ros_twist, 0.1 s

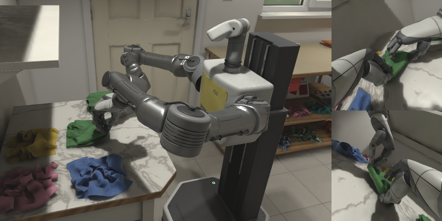R 546 -96 835, 52 27 -81, 72 38 58, 52, tips 13 17 134, 25 85 135, 7 86 135, -12 85 131. L 548 -9 862, 1 -8 -100, -81 58 -6, 0, tips 18 -46 132, 25 -60 135, 7 -59 134, -11 -56 132. Base. Camera 656 927 1457, -30 -82 -49, -95 31 5

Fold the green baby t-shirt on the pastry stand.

right_twist: {linear: {x: 0.043, y: 0.007, z: 0.002}, angular: {x: 0.00, y: 0.00, z: 0.00}}
right_gripper: {position: 0.053}
right_thumb: {thumb_x: 0.000, thumb_y: 0.000, thumb_z: 0.000}
right_index: {index_x: 0.000, index_y: 0.000, index_z: 0.000}
right_middle: {middle_x: 0.000, middle_y: 0.000, middle_z: 0.000}
right_ring: {ring_x: 0.000, ring_y: 0.000, ring_z: 0.000}
left_twist: {linear: {x: 0.000, y: 0.000, z: 0.000}, angular: {x: 0.00, y: 0.00, z: 0.00}}
left_gripper: {position: 0.000}
left_thumb: {thumb_x: 0.000, thumb_y: 0.000, thumb_z: 0.000}
left_index: {index_x: 0.000, index_y: 0.000, index_z: 0.000}
left_middle: {middle_x: 0.000, middle_y: 0.000, middle_z: 0.000}
left_ring: {ring_x: 0.000, ring_y: 0.000, ring_z: 0.000}
cmd_vel: {linear: {x: 0.000, y: 0.000}, angular: {z: 0.00}}
